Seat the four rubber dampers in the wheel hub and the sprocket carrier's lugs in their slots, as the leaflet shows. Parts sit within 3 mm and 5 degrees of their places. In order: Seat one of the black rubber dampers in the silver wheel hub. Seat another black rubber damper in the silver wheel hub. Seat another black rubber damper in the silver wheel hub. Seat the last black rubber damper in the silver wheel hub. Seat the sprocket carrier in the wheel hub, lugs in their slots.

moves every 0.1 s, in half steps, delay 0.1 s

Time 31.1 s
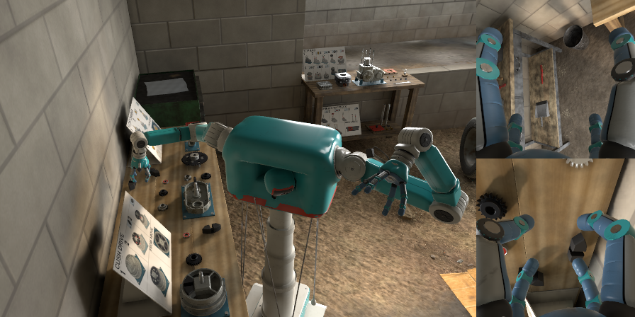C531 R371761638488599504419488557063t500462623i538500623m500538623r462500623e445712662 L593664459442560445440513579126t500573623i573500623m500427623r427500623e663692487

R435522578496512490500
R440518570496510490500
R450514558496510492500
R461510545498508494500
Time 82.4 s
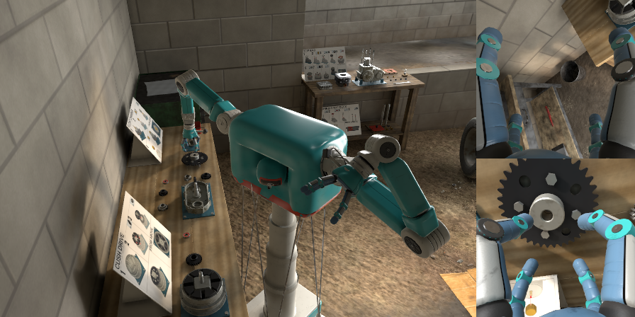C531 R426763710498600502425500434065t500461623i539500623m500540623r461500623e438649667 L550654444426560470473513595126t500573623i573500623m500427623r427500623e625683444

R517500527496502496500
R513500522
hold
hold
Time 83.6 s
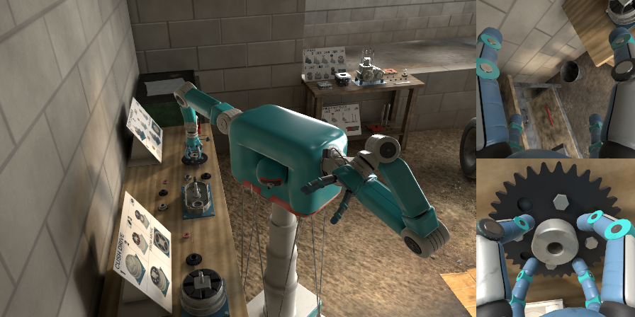C531 R429778713500600500425500434060t500463623i536500623m500537623r464500623e434665669 L550654444426560470473513595126t500573623i573500623m500427623r427500623e625683444

Rt500499500i502500500m500501500r499500500
hold
Rt500503501i497500501m500497501r503500501
Rt500511500i489500500m500489500r511500500
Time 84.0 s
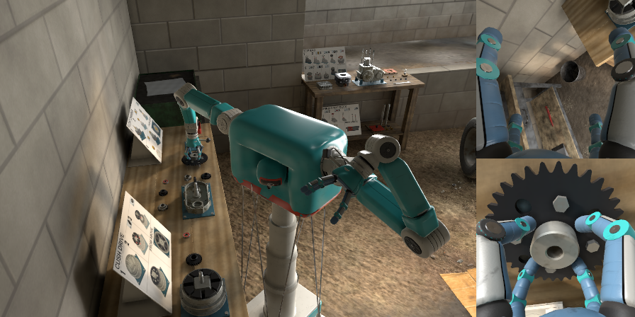C531 R429778713500600500425500434057t500464623i536500623m500535623r465500623e434666669 L550654444426560470473513595126t500573623i573500623m500427623r427500623e625683444

Rt500512500i489500500m500488500r512500500
Rt500504500i497500500m500497500r503500500
Rt500513495i482500493m500481492r520500492
Rt500526486i465500479m500464478r537500478
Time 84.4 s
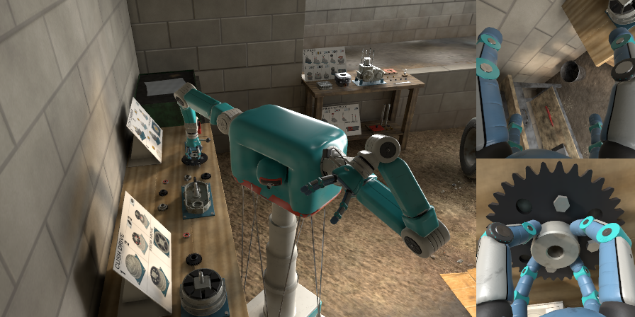C531 R429778713500600500425500434044t500471624i528500623m500529623r471500624e434666669 L550654444426560470473513595126t500573623i573500623m500427623r427500623e625683444

Rt500534478i456500467m500455466r545500465
Ri458500468r544500466
Ri458500469r544500467
Rm500457468
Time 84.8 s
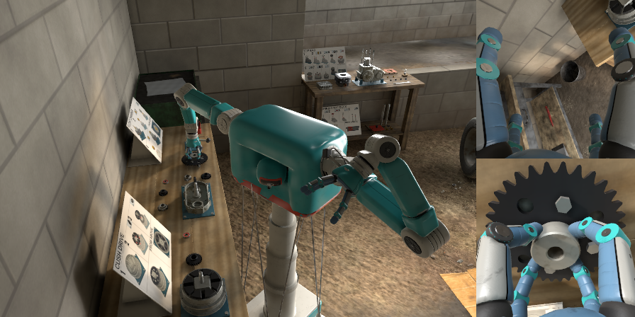C531 R429779713500600500425500434040t500473622i526500622m500527622r472500622e434666669 L550654444426560470473513595126t500573623i573500623m500427623r427500623e625683444

R500496500500502500500t500531480
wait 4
R500494500
hold
hold
R500480500
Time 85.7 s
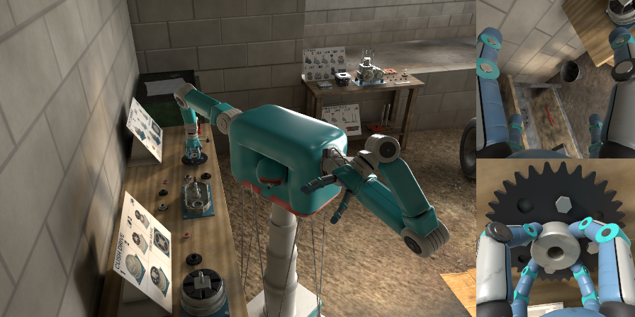C531 R429779713500600500424500435040t500473622i526500622m500527622r473500622e434666669 L550654444426560470473513595126t500573623i573500623m500427623r427500623e625683444

R498464496
R496444488502500502500
R491424472504502506500
R480422447506502510500
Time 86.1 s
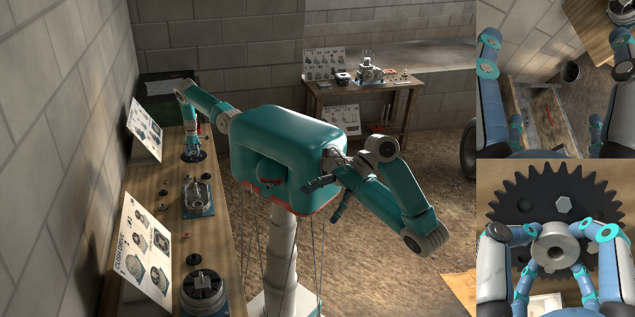C531 R428769710498600501424500435040t500473622i526500622m500527622r473500622e436655668 L550654444426560470473513595126t500573623i573500623m500427623r427500623e625683444

R469434423508502512500
R461454407510504514500
R459466401511504516500
R463474397508504514500
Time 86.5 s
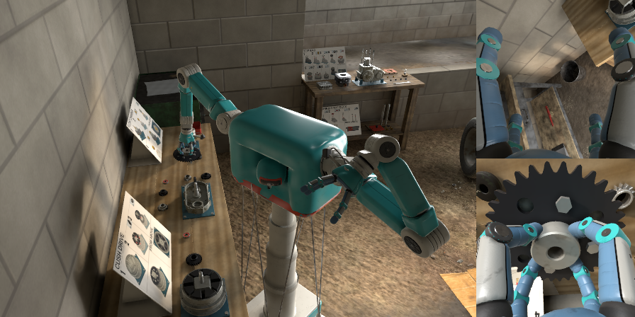C531 R421760694489599508423497437040t500473622i527500622m500527622r473500622e441641665 L550654444426560470473513595126t500573623i573500623m500427623r427500623e625683444

R469478397506504512500
R475480395502504510500
R478478393500504508500
R484478390498504506500
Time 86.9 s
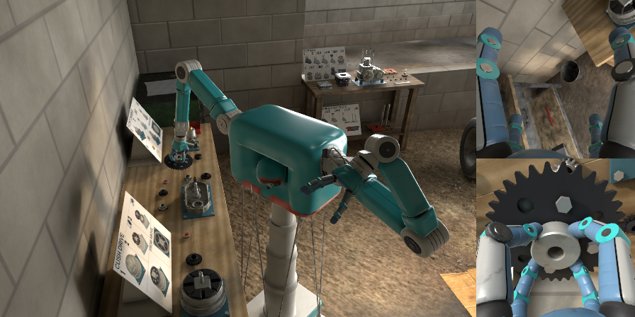C531 R413757668481597513421492439040t500473622i527500622m500527622r473500622e441633660 L550654444426560470473513595126t500573623i573500623m500427623r427500623e625683444

R486478390494504504500
R488478390492504502500
R492478392492502502500
R496478392490502500500
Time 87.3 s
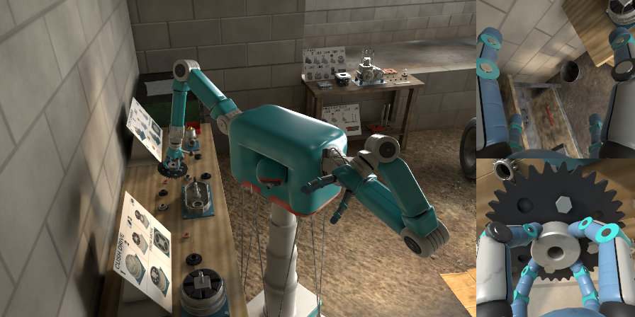C531 R411754647479597510419488442040t500473622i527500622m500527622r473500622e439632657 L550654444426560470473513595126t500573623i573500623m500427623r427500623e625683444

R498478390490504500500
R500478390490504500500
R504478390488504500500
R509478394488504500500
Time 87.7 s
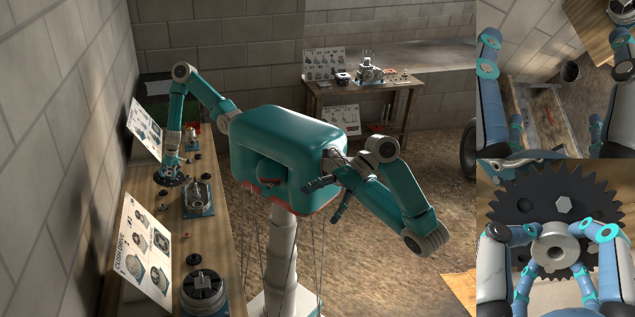C531 R410750620479598503417484446040t500473622i527500622m500527622r473500622e436638659 L550654444426560470473513595126t500573623i573500623m500427623r427500623e625683444

R513478394488502498500
R517478393488502498500
R520478393488504498500
R525476395488504500500e460600487
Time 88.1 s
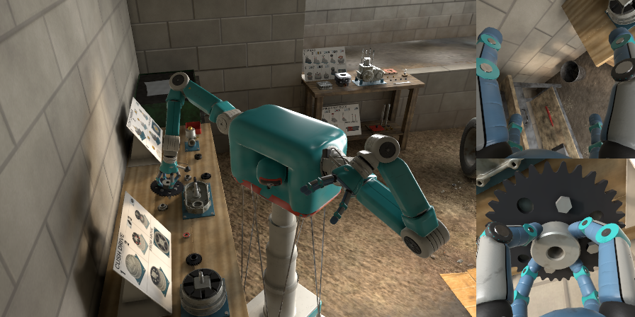C531 R414747596481598495416481450040t500473622i527500622m500527622r473500622e429656661 L550654444426560470473513595126t500573623i573500623m500427623r427500623e625683444

R527476397488504500500e457600469
R531478399488502498500i459500470m499457467e456604451 Le500502500
R537478399488502498500m499457467e460602437
R539478399488504498500m499457467e461590421
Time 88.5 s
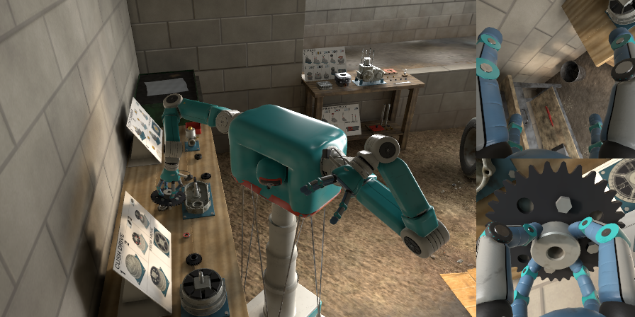C531 R419744576481597488415478453040t500473622i527500622m500527622r473500622e422674655 L550654444426560470473513595126t500573623i573500623m500427623r427500623e625683444

R541478401488504498500m499457467e465574411
R545478400488504498500m499457467e471566401
R545476402490504498500m499457467e477556395
R545476402492504496500m499457467e484546388
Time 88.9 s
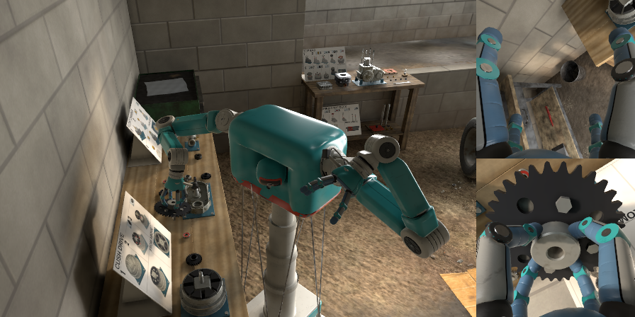C531 R428740554482596481413475457040t500473622i527500622m500527622r473500622e414692636 L550654444426560470473513595126t500573623i573500623m500427623r427500623e625683444

R545478402492504496500m499457467e492536386
R543478403494504496500m499457467e498526384
R545476402496504494500m499457467e506518384
R545474402500504494500m498457467e512508384
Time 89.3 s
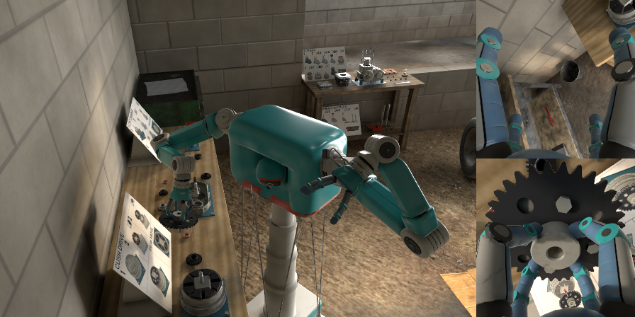C531 R438737532484596477411476461040t500473622i526500622m500527622r473500622e413701610 L550654444426560470473513595126t500573623i573500623m500427623r427500623e625683443

R545476402502504494500m498457467e520496381
R545476402504504494500m498457467e520472385
R545476400508504492500m498457467e526462387
R543476401512504492500m498457467e540468387
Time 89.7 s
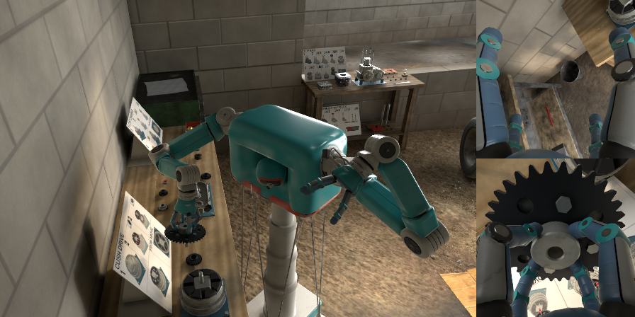C531 R449733507489598482408483464040t500473622i526500622m500527622r473500622e418698578 L550654444426560470473513595126t500573623i573500623m500427623r427500623e625683444

R543478401514504492500m498457467e552470390
R543484399514504492500m498457467
R543492403514504490500m498457467
R537510417514504492500i459501470m498457467
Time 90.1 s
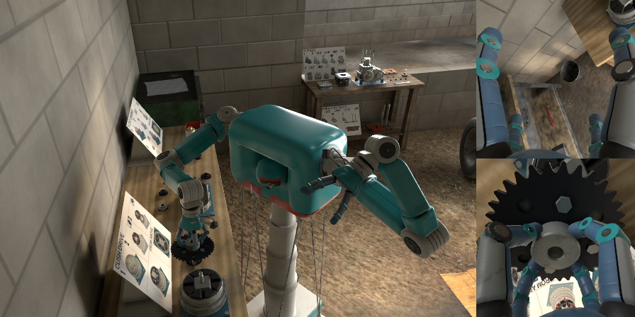C531 R458732485496600495406494465040t500473622i527500622m500527622r473500622e433692554 L550654444426560470473513595126t500573623i573500623m500427623r427500623e625683444

R530526435510502494500i459501470m498457467
R517534461506502498500i459501470m498457467
R507530484i459501470m498457467r543501467
R502516498i459501470m498457467r543501467
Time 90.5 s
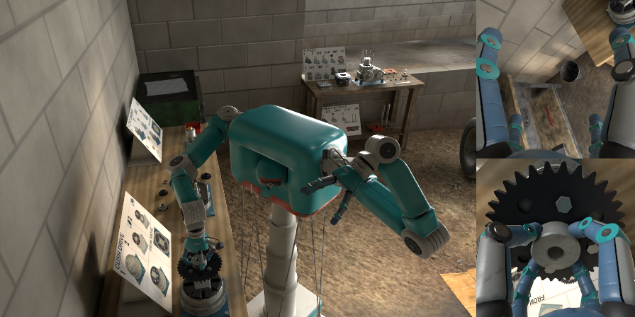C531 R463740475498600501406498467040t500473622i527500622m500527622r473500622e444691545 L550654444426560470473513595126t500573623i573500623m500427623r427500623e625683443

R500500502i459501470m498457467r543501467
Ri459501470m498457467r543501467
Ri459501470m498457467r543501467
Ri459501470m498457467r543501467
Ri459501470m498457467r543501467
R502490504i459501470m498457467r543501467
Ri459501470m498457467r543501467
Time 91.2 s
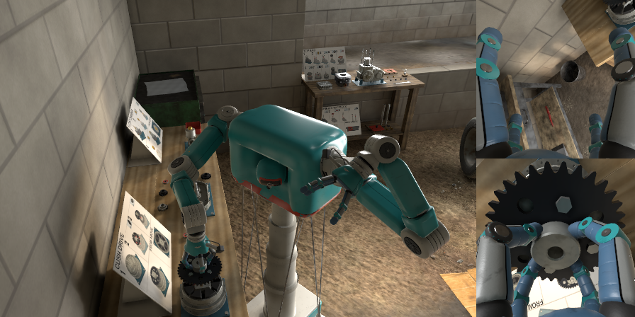C531 R463741475498600500406498467040t500473622i526500622m500527622r473500622e444692545 L550654444426560470473513595126t500573623i573500623m500427623r427500623e625683443

Ri459501470m498457467r543501467
R502492502i459501470m498457467r543501467
Ri459501470m498457467r543501467
Ri459501470m498457467r543501467
R502492502i459501470m498457467r543501467
R502498502502500500500i459501470m498457467r543501467
R502502502i459501470m498457467r543501467
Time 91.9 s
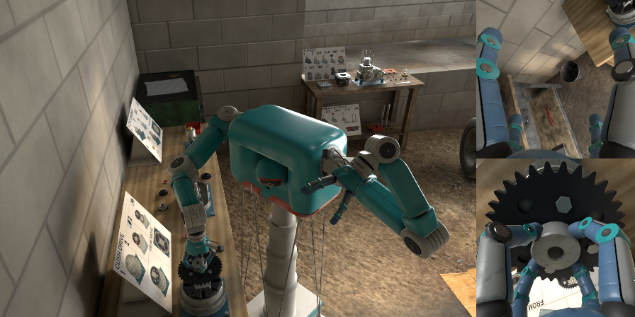C531 R463741475498600500406498467040t500473622i526500622m500527622r473500622e444692545 L550654444426560470473513595126t500573623i573500623m500427623r427500623e625683443

R504502502500498500500i459501470m498457467r543501467
R502500502i459501470m498457467r543501467
R502500502i459501470m498457467r543501467
R502500502i459501470m498457467
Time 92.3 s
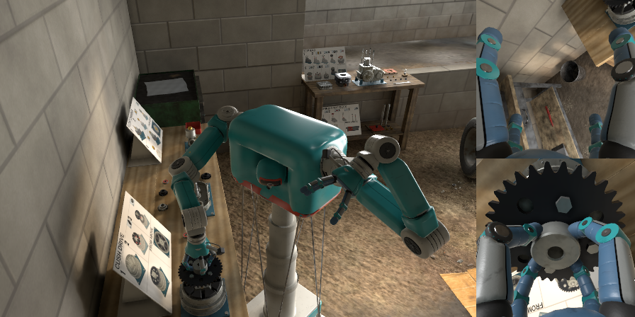C531 R463744475498600501406499466040t500473622i526500622m500527622r473500622e445693545 L550654444426560470473513595126t500573623i573500623m500427623r427500623e625683443

R502502502i459501471m498457467r543501467
R502502502i459501471m498457467r543501467
R502502502i459501471m498457467r543501467
R502500502i459501471m498457467r543501467
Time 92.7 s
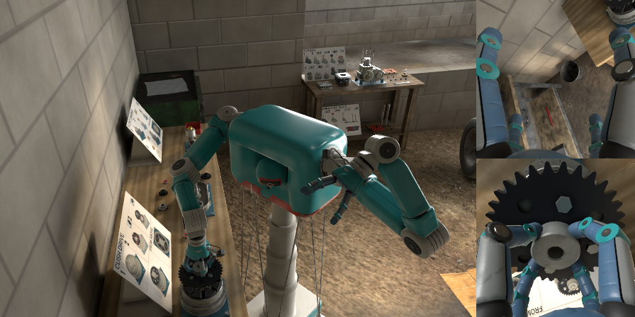C531 R463746475498600501406499466040t500473622i527500622m500527622r473500622e445695545 L550654444426560470473513595126t500573623i573500623m500427623r427500623e625683443

R502500502t500531481i459501471m498457467r543501467
R502500502i459501471m498457467r543501467
R502502502i459501471m498457467r543501467
R502502502i459501471m498457467
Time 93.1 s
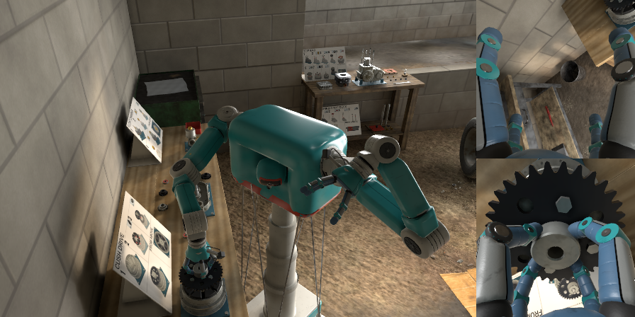C531 R463748475498600501406499466040t500473622i527500622m500527622r473500622e446695546 L550654444426560470473513595126t500573623i573500623m500427623r427500623e625683443

R502502502i459501471m498457467
R502502502i459501471m498457467r544501466
R502500502i459501471m498457467r544501466
R502500502i459501471m497457467r544501466
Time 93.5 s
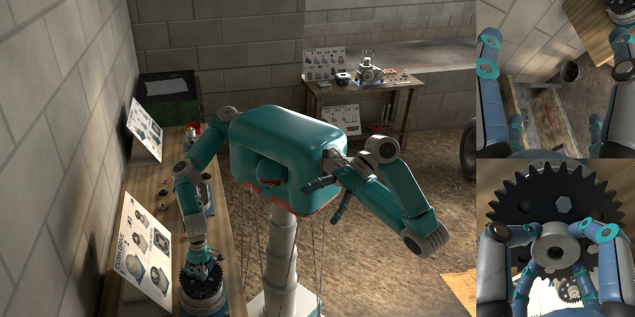C531 R463751475498600501406499466040t500473622i527500622m500527622r473500622e446697546 L550654444426560470473513595126t500573623i573500623m500427623r427500623e625683443

R502502502i459501471m497457467r544501466
R502502502i459501471m497457467r544501466
R502502502i459501471m497457467r544501466
R502500502i459501471m497457467r544501466
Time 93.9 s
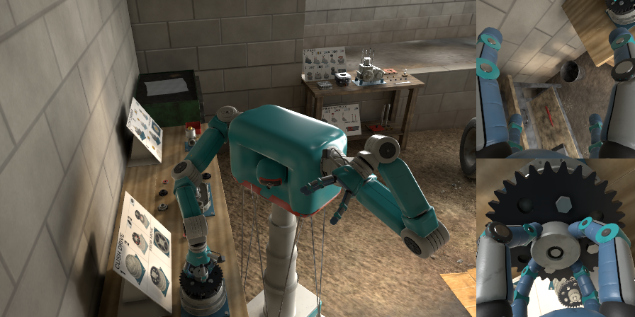C531 R463753475498600501406499466040t500473622i527500622m500527622r473500622e447698546 L550654444426560470473513595126t500573623i573500623m500427623r427500623e625683443

R502500502i459501471m497457467r544501466
R502500502i459501471m497457467r544501466
R502502502i459501471m497457467r544501466
R502502502i459501471m497457467r544501466
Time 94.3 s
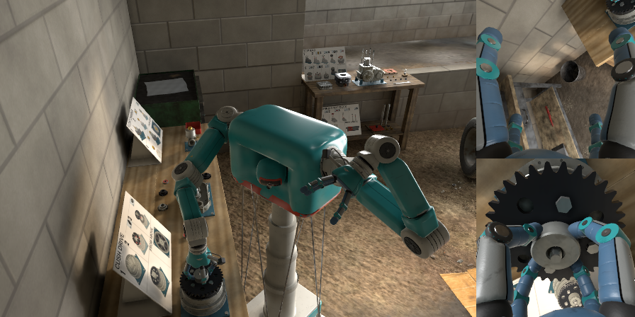C531 R463756475498600501406499466040t500473622i527500622m500527622r473500622e447699546 L550654444426560470473513595126t500573623i573500623m500427623r427500623e625683443

R502502502i459501471m497457467r544501466
R502502502i459501471m497457467r544501466
R502502502i459501471m497457467r544501466
R502500502i459501471m497457467r544501466
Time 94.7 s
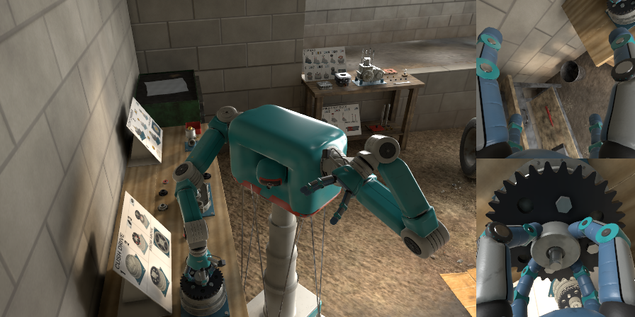C531 R463758475498600501406499466040t500473622i527500622m500527622r473500622e448700546 L550654444426560470473513595126t500573623i573500623m500427623r427500623e625683443

Ri459501471m497457467r544501466
Ri459501471m497457467r544501466
R502492502i459501471m497457467r544501466
Ri459501471m497457467r544501466
Ri459501471m497457467r544501466
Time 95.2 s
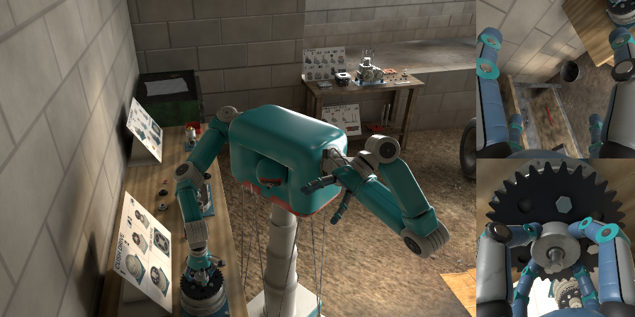C531 R463758475498600501406498466040t500473622i527500622m500527622r473500622e448700546 L550654444426560470473513595126t500573623i573500623m500427623r427500623e625683443

Ri459501471m497457467r544501466
Ri459501471m497457467r544501466
Ri459501471m497457467r544501466
R502498502t500517492i476501489m498474487r527501487
Rt500501500i499500500m500499500r501500500
Rt500499500i501500500m500501500r499500500
Rt500498500i502500500m500502500r498500500
